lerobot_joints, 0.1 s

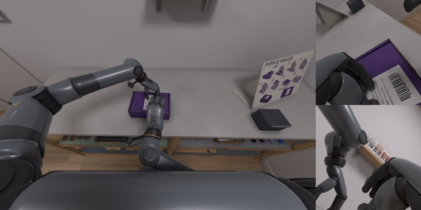R joints -6 14 -65 116 -93 -74 80, 409 8 1003, 85 -16 -51, 50 -7 86, 20, tips 17 28 124, 25 65 124, 6 65 125, -14 66 121. L joints 60 49 -63 100 95 -64 -32, 533 40 898, -8 10 -99, -2 99 10, 23, tips 17 -27 124, 25 -66 125, 6 -67 125, -14 -67 121. Torso joints 662. Base. Head 0 55. Camera 121 -1 1406, 57 0 -82, 0 -100 0
{"right_j1.pos": -5.5, "right_j2.pos": 14.4, "right_j3.pos": -65.2, "right_j4.pos": 115.9, "right_j5.pos": -92.6, "right_j6.pos": -73.6, "right_j7.pos": 79.6, "right_grip.pos": 21, "right_thumb_x.pos": 16.7, "right_thumb_y.pos": 28.4, "right_thumb_z.pos": 124.0, "right_index_x.pos": 25.1, "right_index_y.pos": 64.9, "right_index_z.pos": 124.3, "right_middle_x.pos": 5.6, "right_middle_y.pos": 65.4, "right_middle_z.pos": 124.7, "right_ring_x.pos": -14.3, "right_ring_y.pos": 65.7, "right_ring_z.pos": 121.1, "left_j1.pos": 59.6, "left_j2.pos": 48.5, "left_j3.pos": -62.8, "left_j4.pos": 99.6, "left_j5.pos": 94.6, "left_j6.pos": -63.5, "left_j7.pos": -32.1, "left_grip.pos": 24, "left_thumb_x.pos": 16.7, "left_thumb_y.pos": -27.3, "left_thumb_z.pos": 123.7, "left_index_x.pos": 25.3, "left_index_y.pos": -66.5, "left_index_z.pos": 124.7, "left_middle_x.pos": 5.6, "left_middle_y.pos": -67.2, "left_middle_z.pos": 124.7, "left_ring_x.pos": -14.4, "left_ring_y.pos": -66.8, "left_ring_z.pos": 120.5, "t1.pos": 662.1, "forward.pos": 0.0, "left.pos": 0.0, "turn_left.pos": 0.0, "pan.pos": 0.0, "tilt.pos": 54.9}

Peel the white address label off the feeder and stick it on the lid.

{"right_j1.pos": -5.5, "right_j2.pos": 14.5, "right_j3.pos": -65.3, "right_j4.pos": 115.8, "right_j5.pos": -92.9, "right_j6.pos": -73.9, "right_j7.pos": 80.0, "right_grip.pos": 21, "right_thumb_x.pos": 16.8, "right_thumb_y.pos": 28.4, "right_thumb_z.pos": 124.0, "right_index_x.pos": 25.4, "right_index_y.pos": 64.9, "right_index_z.pos": 124.3, "right_middle_x.pos": 5.6, "right_middle_y.pos": 65.3, "right_middle_z.pos": 124.8, "right_ring_x.pos": -14.2, "right_ring_y.pos": 65.8, "right_ring_z.pos": 121.1, "left_j1.pos": 59.7, "left_j2.pos": 51.6, "left_j3.pos": -63.6, "left_j4.pos": 104.7, "left_j5.pos": 94.5, "left_j6.pos": -62.5, "left_j7.pos": -29.3, "left_grip.pos": 24, "left_thumb_x.pos": 16.8, "left_thumb_y.pos": -27.3, "left_thumb_z.pos": 123.7, "left_index_x.pos": 25.4, "left_index_y.pos": -66.4, "left_index_z.pos": 124.2, "left_middle_x.pos": 5.6, "left_middle_y.pos": -66.8, "left_middle_z.pos": 125.1, "left_ring_x.pos": -14.0, "left_ring_y.pos": -66.7, "left_ring_z.pos": 120.5, "t1.pos": 662.6, "forward.pos": 0.1, "left.pos": 0.0, "turn_left.pos": 0.0, "pan.pos": -0.1, "tilt.pos": 54.9}
